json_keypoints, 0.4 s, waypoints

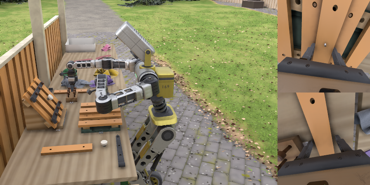R 579 -436 21, 0 0 -100, 1 -100 0, 75. L 334 56 65, 1 0 -100, 3 -100 0, 55. Base. Camera 297 1657 818, -11 -92 -37, -99 12 1
{"right": {"points": [579.2, -436.4, 140.9, 579.0, -388.7, 20.9, 579.9, -484.0, 20.8]}, "left": {"points": [332.8, 55.4, 185.4, 334.9, 18.3, 65.3, 332.8, 93.5, 65.5]}, "base": [0.0, 0.0, 0.000]}

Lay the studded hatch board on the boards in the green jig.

{"right": {"points": [579.1, -436.4, 135.9, 579.0, -388.7, 15.9, 579.9, -484.0, 15.9]}, "left": {"points": [332.7, 55.5, 184.4, 334.7, 23.3, 64.3, 332.9, 88.5, 64.5]}}
